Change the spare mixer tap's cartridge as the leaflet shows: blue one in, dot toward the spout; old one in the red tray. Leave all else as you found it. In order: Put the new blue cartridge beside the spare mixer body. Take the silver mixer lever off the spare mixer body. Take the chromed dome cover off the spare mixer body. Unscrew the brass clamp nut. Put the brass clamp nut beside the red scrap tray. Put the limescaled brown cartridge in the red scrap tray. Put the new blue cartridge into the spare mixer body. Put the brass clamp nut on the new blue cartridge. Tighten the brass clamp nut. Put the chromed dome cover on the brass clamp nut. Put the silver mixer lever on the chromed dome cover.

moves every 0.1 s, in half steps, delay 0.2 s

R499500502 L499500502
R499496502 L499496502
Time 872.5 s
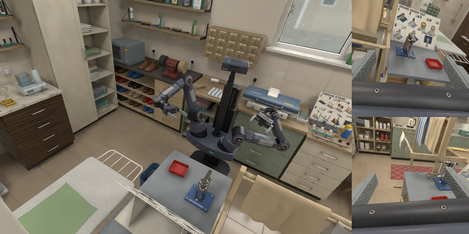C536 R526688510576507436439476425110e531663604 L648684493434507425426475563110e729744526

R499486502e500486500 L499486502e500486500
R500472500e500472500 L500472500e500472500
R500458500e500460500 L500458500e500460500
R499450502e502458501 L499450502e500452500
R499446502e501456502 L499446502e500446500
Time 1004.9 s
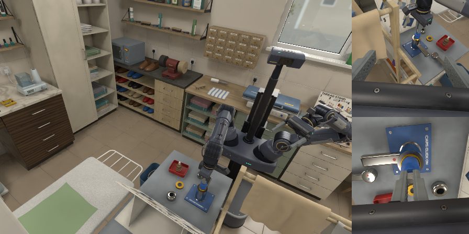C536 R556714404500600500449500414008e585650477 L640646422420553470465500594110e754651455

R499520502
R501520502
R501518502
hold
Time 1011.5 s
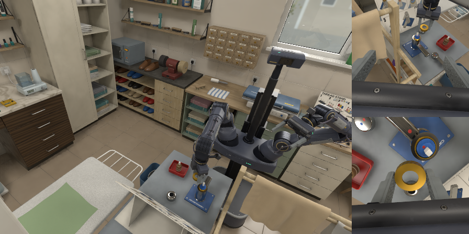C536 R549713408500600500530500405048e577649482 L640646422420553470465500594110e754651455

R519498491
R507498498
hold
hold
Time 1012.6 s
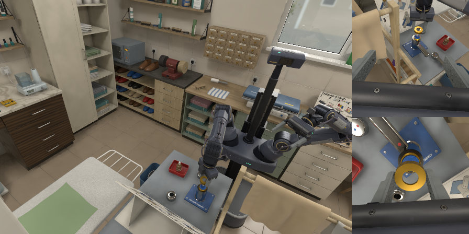C536 R556713404500600500540500408048e581651479 L640646422420553470465500594110e754651455

R501500504500480500500
R503502505500462500500
R503510503500460500500
R501518502500468500500
R499528502500482500500
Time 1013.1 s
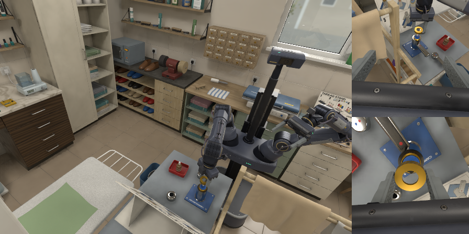C536 R556713404500600500552500414048e580651479 L640646422420553470465500594110e754651455

R501532502
R501528502
R501522504498500499500
R499518502
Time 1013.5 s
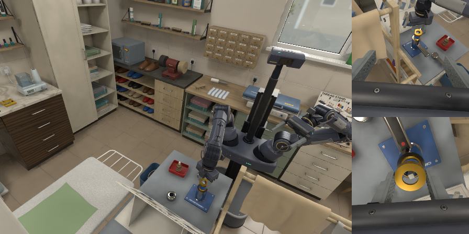C536 R556718404500600500564500423048e579651479 L640646422420553470465500594110e754651455

R499518502
R499518502
R499516504
R499510504
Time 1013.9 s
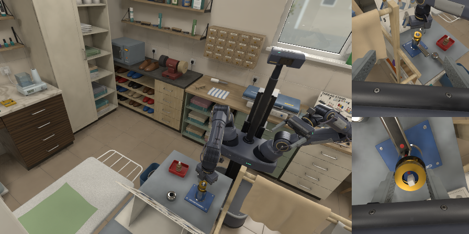C536 R556723404500600500564500423048e579652479 L640646422420553470465500594110e754651455

hold
R501500504
hold
R501500504500506500500
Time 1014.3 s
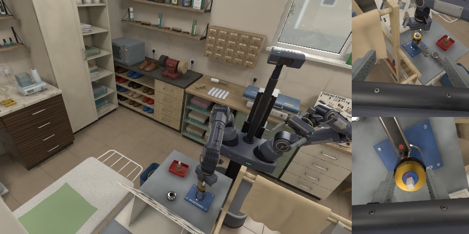C536 R556725404500600500564500423048e578652478 L640646422420553470465500594110e754651455

R501500504500544500500
R501500504500584500500
R501500504500604500500
R501500504501608498500
R501500504501612498500
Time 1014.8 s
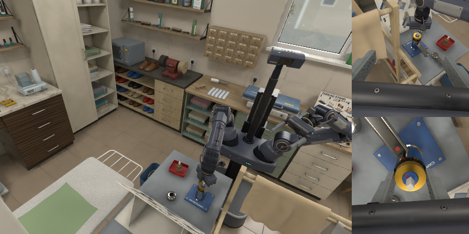C536 R556725404500600499547499412048e580652478 L640646422420553470465500594110e754651455

R501500504500614500500
R501500504500610500500
R501500504500610500500
R501500504500610500500
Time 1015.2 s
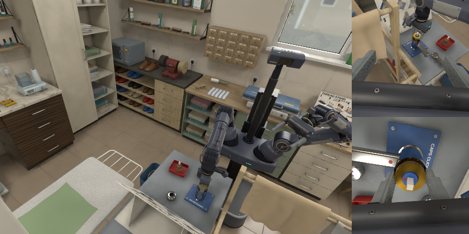C536 R556725404500600499464499407048e584651476 L640646422420553470465500594110e754651455

R501500504501612498500
R501500504501610498500
R501500504501604498500
R499500504501568498500
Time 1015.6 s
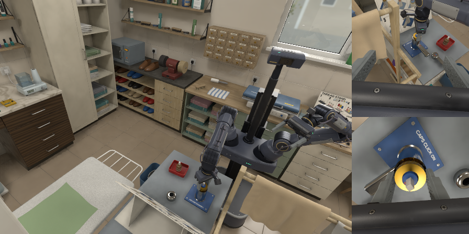C536 R556725404500600499409500459048e588651475 L640646422420553470465500594110e754651455

hold
hold
hold
R499500504501500498513
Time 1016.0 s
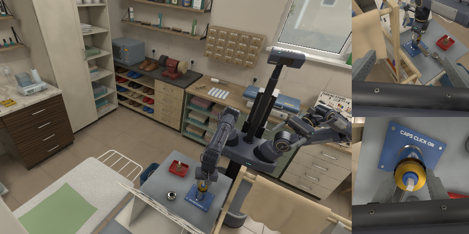C536 R556725404500600499400500508048e591652474 L640646422420553470465500594110e754651455

hold
hold
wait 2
R501498502500500500500
R501498502500476500500
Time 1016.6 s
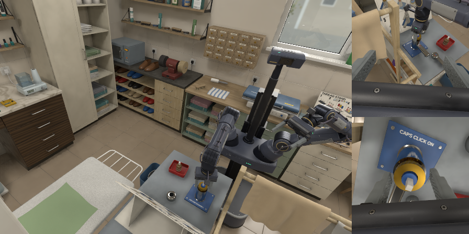C536 R556726404500600500400500508061e590652474 L640646422420553470465500594110e754651455

R501498502500434500500
R499498502500402500500
R499498502500394500500
R499498502500390500500
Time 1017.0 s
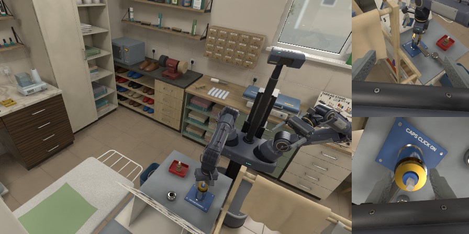C536 R556726404500600500401500487061e589652474 L640646422420553470465500594110e754651455

R499498502500390500500
R499498502498392499500
R499498502498388499500
R499498504500392500500
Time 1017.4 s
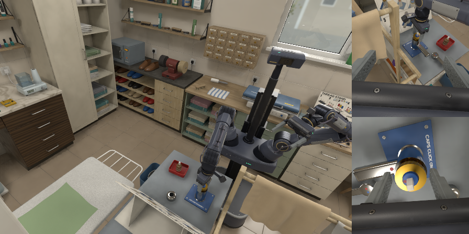C536 R556726404500600500446500416061e586652476 L640646422420553470465500594110e754651455

R501498502500390500500
R499498502500390500500
R499498502500390500500
R499498504500392500500
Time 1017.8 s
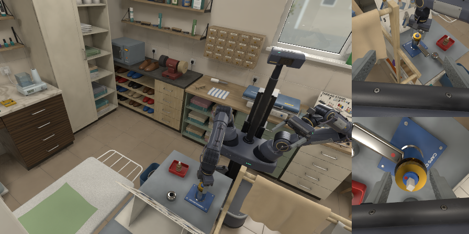C536 R556725404500600500521500402061e581652477 L640646422420553470465500594110e754651455

R501498502500392500500
R501500502500390500500
R499500502500388500500
R499498504500392500500
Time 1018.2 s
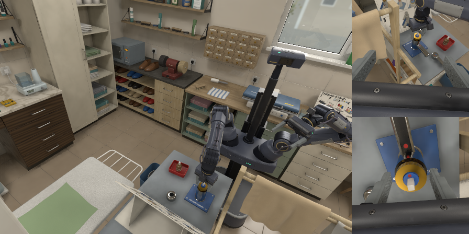C536 R556725404500600500584500446061e578652479 L640646422420553470465500594110e754651455

R499498502500392500500
R501498502500390500500
R499500502500392500500
R499498502500390500500
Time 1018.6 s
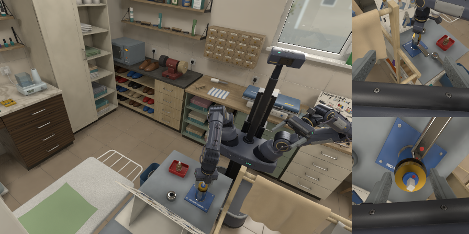C536 R556725404500600500598500521061e574653480 L640646422420553470465500594110e754651455

R499498504500390500500
R501498502498390499500
R501498502498390499500
R499498502500388500500
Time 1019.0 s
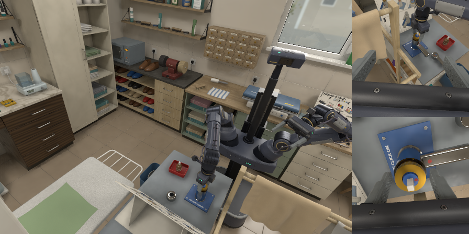C536 R556725404500600500555500583061e571655480 L640646422420553470465500594110e754651455

R499498502500390500500
R499500502500392500500
R499498502498388499500
R499498504500390500500
